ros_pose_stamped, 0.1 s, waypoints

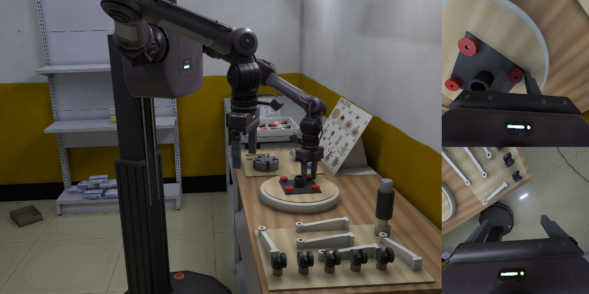R 442 -321 337, 0 0 -100, 0 -100 0, 110. L 497 268 63, 0 -1 -100, 54 84 -1, 40. Base. Camera 798 -1302 693, -38 88 -30, 92 39 -3
right_pose: {position: {x: 0.4425, y: -0.3208, z: 0.3371}, orientation: {x: 1.000, y: 0.000, z: -0.001, w: 0.000}}
right_gripper: {position: 0.1100}
left_pose: {position: {x: 0.4974, y: 0.2675, z: 0.0634}, orientation: {x: -0.282, y: -0.959, z: 0.004, w: 0.000}}
left_gripper: {position: 0.0402}
base: {forward: 0.0000, left: 0.0000, turn_left: 0.000}

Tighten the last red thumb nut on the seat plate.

right_pose: {position: {x: 0.4427, y: -0.3208, z: 0.3370}, orientation: {x: 1.000, y: 0.000, z: -0.001, w: 0.001}}
left_pose: {position: {x: 0.4973, y: 0.2677, z: 0.0642}, orientation: {x: -0.146, y: -0.989, z: 0.004, w: 0.000}}
left_gripper: {position: 0.0002}
base: {forward: -0.0004, left: 0.0003, turn_left: 0.000}
